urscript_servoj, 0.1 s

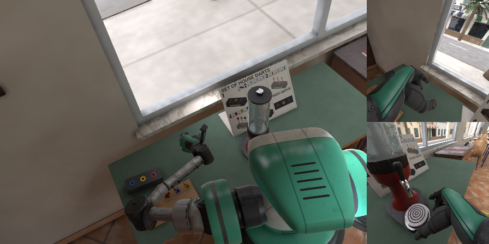R joints -9 20 -37 95 -43 -53 132, 411 -125 855, 53 36 -77, 57 -82 1, 65, tips 15 -7 124, 14 101 125, 6 44 74, -10 39 65, -22 40 59. L joints 39 62 -63 127 2 -79 149, 497 225 1125, 69 -33 -65, -43 -90 0, 31, tips 15 -15 124, 15 -78 125, 6 -44 74, -10 -40 66, -21 -39 59. Torso joints 460. Base. Camera -353 234 2325, 61 1 -79, -17 -97 -15
servoj([-0.1501, 0.3428, -0.6532, 1.6509, -0.7512, -0.9166, 2.3045]) # right
rq_move(83) # right
set_thumb([0.015, -0.007, 0.124]) # right
set_index([0.014, 0.101, 0.125]) # right
set_middle([0.006, 0.044, 0.074]) # right
set_ring([-0.010, 0.039, 0.065]) # right
set_little([-0.022, 0.040, 0.059]) # right
servoj([0.6735, 1.0843, -1.0923, 2.2080, 0.0310, -1.3772, 2.6039]) # left
rq_move(174) # left
set_thumb([0.015, -0.015, 0.124]) # left
set_index([0.015, -0.078, 0.125]) # left
set_middle([0.006, -0.044, 0.074]) # left
set_ring([-0.010, -0.040, 0.066]) # left
set_little([-0.021, -0.039, 0.059]) # left
set_torso([0.460])
set_base([0.000, 0.000, 0.0000])

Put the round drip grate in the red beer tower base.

servoj([-0.2569, 0.4534, -0.6313, 1.8340, -0.7220, -0.9596, 2.2965]) # right
rq_move(82) # right
set_ring([-0.010, 0.040, 0.065]) # right
set_little([-0.021, 0.040, 0.059]) # right
servoj([0.6745, 1.0845, -1.0915, 2.2083, 0.0328, -1.3783, 2.6029]) # left
rq_move(173) # left
set_thumb([0.015, -0.015, 0.125]) # left
set_index([0.015, -0.078, 0.126]) # left
set_ring([-0.010, -0.040, 0.065]) # left
set_little([-0.021, -0.039, 0.060]) # left
